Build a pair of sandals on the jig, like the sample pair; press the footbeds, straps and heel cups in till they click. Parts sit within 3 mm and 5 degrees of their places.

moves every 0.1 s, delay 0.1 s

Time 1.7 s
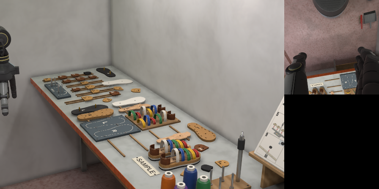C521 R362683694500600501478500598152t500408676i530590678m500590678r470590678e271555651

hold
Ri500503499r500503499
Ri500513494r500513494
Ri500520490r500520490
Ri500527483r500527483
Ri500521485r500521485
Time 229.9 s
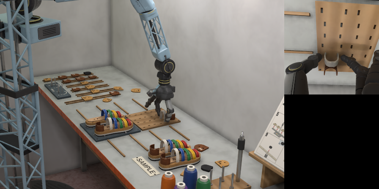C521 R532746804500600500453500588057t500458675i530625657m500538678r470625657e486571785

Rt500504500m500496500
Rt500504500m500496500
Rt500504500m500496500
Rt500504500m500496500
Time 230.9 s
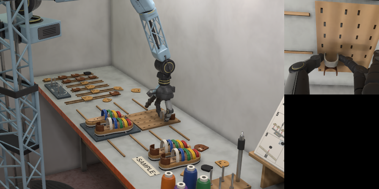C521 R532747804500600500453500588040t500466675i530622660m500529677r470622660e486572785

R500496500t500534487i500492506m500451475r500492506
R500491500i500492506r500492506
R497482499i500492505r500492506
R493474499i500492505r500492505
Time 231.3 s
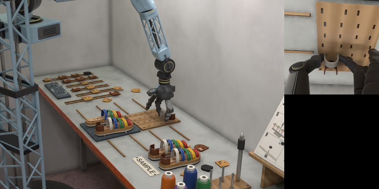C521 R532745804500600500453500588038t500467675i530613666m500529677r470613666e486570785

R483470497i500492505
R466472495i500492505r500497502
R451477492i500492505r500495503
R445482491
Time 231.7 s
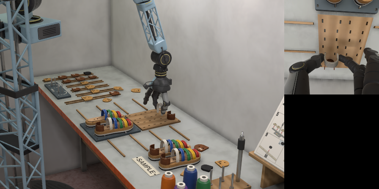C521 R525735803500600500453500588038t500467675i530603672m500529677r470606671e483558785

R443487491r500498501
R443490491i500499500r500499501
R443490490
R443490490
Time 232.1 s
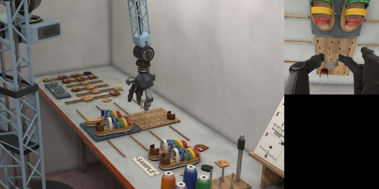C521 R500728798501600501453500588038t500467675i530598675m500529677r470603673e478543792

R443490491i500498501r500502498
R443490491i500497501r500504497
R443490491r500502498
R443490490r500497501
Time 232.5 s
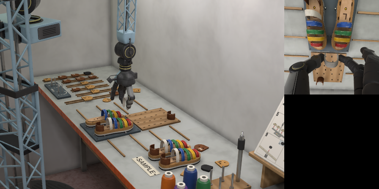C521 R480724794501600501453500588038t500467675i530596676m500529677r470603673e476539798

R444494491r500495503e500502522
R445500491r500494503e504511521
R455510493e509523518
R471521495e513533515
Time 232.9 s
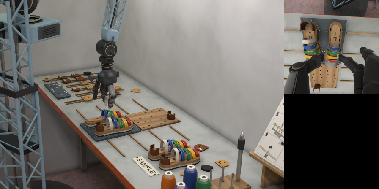C521 R455722790501600500453500588038t500467675i530595676m500529677r470599675e477542809

R487529498r500497501e514538511
R496532499e513538508
R499526500e510528504
R500515500
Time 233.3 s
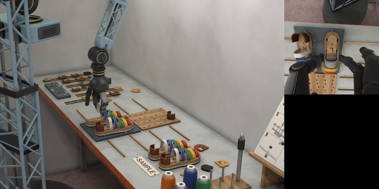C521 R450732789500600500453500588038t500467675i530595676m500529677r470595676e481553812

hold
R500501500
hold
hold
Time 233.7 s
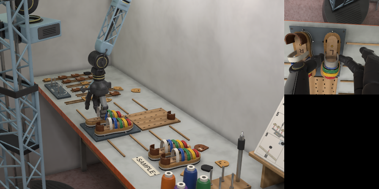C521 R450736789500600500453500588038t500467675i530595676m500529677r470595676e482558813

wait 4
R500502500500501500500
R500505501500501501500
R500506501
R500507500
R500508499
